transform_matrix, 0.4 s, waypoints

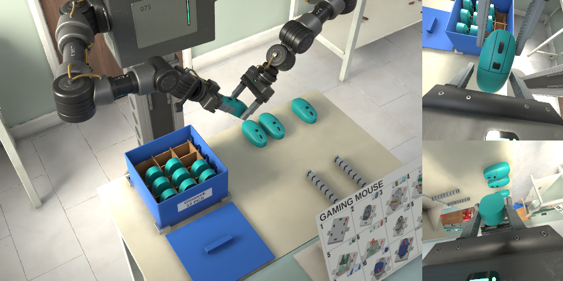R 420 66 1067, 0 71 -70, -100 0 0, 54. L 420 112 1030, 0 -71 -71, -100 0 0, 79. Base. Camera 1392 -441 2078, -62 29 -73, 44 90 -2
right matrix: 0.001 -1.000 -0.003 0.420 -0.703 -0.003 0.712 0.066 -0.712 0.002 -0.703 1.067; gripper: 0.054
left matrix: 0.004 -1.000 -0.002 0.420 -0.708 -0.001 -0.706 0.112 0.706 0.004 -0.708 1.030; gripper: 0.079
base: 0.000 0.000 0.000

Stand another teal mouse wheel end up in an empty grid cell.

right matrix: 0.002 -1.000 -0.004 0.420 -0.702 -0.005 0.712 0.056 -0.712 0.002 -0.702 1.078; gripper: 0.044
left matrix: 0.004 -1.000 -0.001 0.418 -0.708 -0.002 -0.706 0.123 0.706 0.004 -0.708 1.039
